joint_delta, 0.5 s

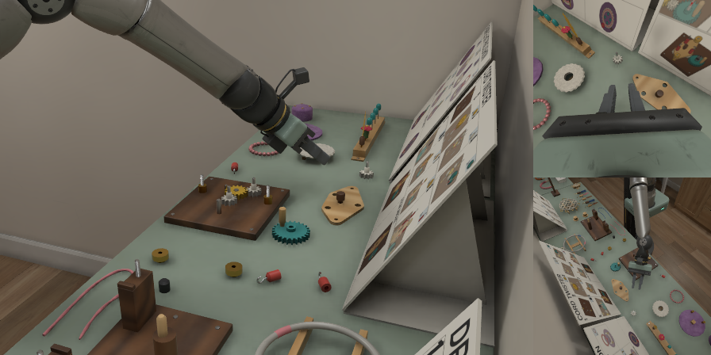R joints 59 48 26 84 93 -17 77, 598 -520 852, 50 -53 -68, -73 -68 0, 22. Torso joints 413. Camera -370 -765 1260, 85 31 -42, 34 -94 0

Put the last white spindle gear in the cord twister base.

R489700622173640422177500
